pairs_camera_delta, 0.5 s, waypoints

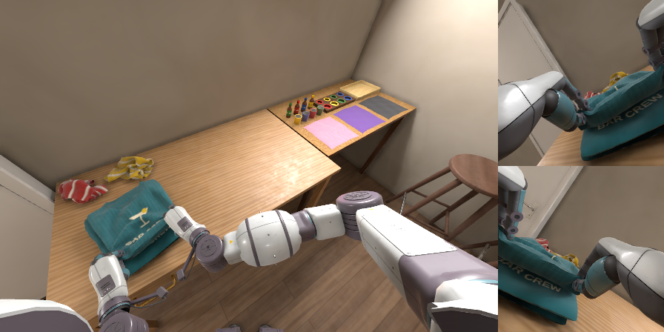R -286 197 693, -47 13 87, -52 -84 -16, 1, tips 26 43 153, 25 66 155, 7 62 155. L -433 306 594, -47 12 87, 52 84 17, 0, tips 20 -46 153, 39 -62 154, 5 -62 155. Base. Head 0 49. Camera 1545, 0 -66 -75

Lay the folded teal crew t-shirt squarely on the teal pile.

R: position x=+6 y=+10 z=+2 rotation rx=+0.0 ry=-0.1 rz=+0.1 grip=-1 thumb thumb_x=-1 thumb_y=+31 thumb_z=-13 index index_x=+4 index_y=-22 index_z=-9 middle middle_x=+0 middle_y=-11 middle_z=-6 | L: position x=+6 y=+10 z=+2 rotation rx=-0.2 ry=+0.0 rz=+0.0 thumb thumb_x=+5 thumb_y=-30 thumb_z=-13 index index_x=-10 index_y=+17 index_z=-9 middle middle_x=+1 middle_y=+12 middle_z=-6 | base forward=+0 left=+0 turn_left=+0.0
